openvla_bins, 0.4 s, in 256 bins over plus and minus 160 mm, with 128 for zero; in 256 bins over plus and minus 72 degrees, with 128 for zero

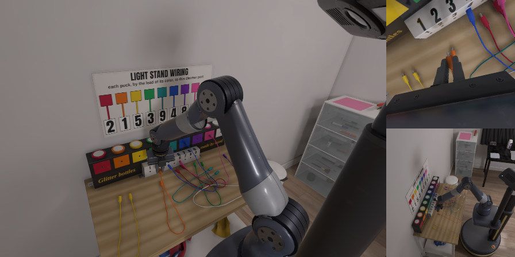R -154 191 911, -13 75 64, 93 -13 33, 11. Base. Camera 712, 5 -87 -49

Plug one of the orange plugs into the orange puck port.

58 103 103 129 115 121 0 128 128 128
